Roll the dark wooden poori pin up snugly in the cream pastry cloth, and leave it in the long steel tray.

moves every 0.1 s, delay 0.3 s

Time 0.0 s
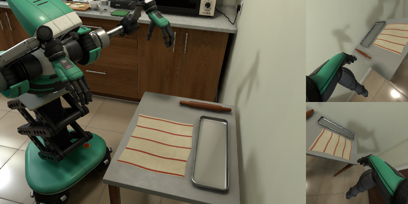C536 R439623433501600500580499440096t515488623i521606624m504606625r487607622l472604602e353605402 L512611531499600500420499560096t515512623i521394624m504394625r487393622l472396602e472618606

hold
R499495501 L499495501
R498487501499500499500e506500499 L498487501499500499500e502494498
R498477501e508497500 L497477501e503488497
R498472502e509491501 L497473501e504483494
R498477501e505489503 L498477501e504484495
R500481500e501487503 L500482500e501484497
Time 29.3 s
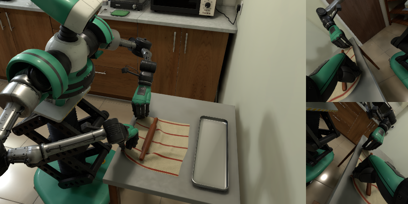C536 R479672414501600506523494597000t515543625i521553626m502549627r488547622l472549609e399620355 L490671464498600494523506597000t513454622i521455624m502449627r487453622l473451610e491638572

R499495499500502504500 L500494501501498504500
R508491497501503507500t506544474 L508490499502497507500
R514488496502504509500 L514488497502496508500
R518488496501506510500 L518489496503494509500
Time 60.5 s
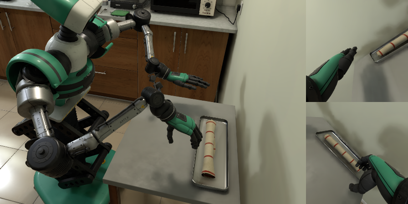C536 R530649400502600500600498500059t515510624i521584625m504584625r487585622l472587609e434630363 L550661492547587485415549519029t555396574i527357597m504347602r483359602l460377585e489604583

hold
hold
R500500500500499500500
hold
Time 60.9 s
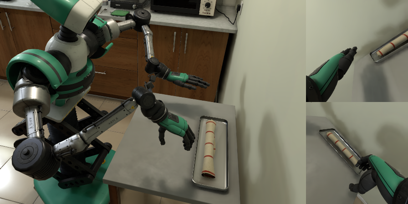C536 R524647397500600500600500502059t515510624i521584625m504584625r487585622l472587609e429628361 L550661492547587486415549519029t555396574i527357597m504347602r483358601l460377585e489604583

hold
hold
hold
hold
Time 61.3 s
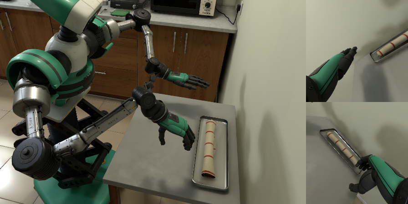C536 R525647397500600500600500503059t515510624i521584625m504584625r487585622l472587609e429628361 L550661492547587486415549519029t555396574i527357597m504347602r483358601l460377585e489604583

hold
hold
hold
hold
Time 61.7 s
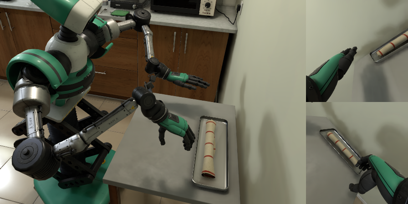C536 R525647397500600500600500503059t515510624i521584625m504584625r487585622l472587609e429628361 L550661492547587486415549519029t555396574i527357597m504347602r483358601l460377585e489604583

hold
hold
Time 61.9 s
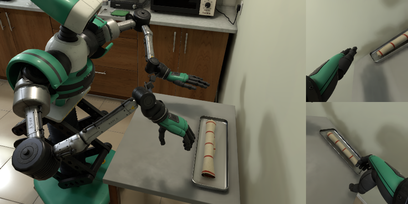C536 R525647397500600500600500503059t515510624i521584625m504584625r487585622l472587609e429628361 L550661492547587486415549519029t555396574i527357597m504347602r483358601l460377585e489604583

hold
Lr500501500
Lr499497496
hold
hold
hold
Lr500497496
done
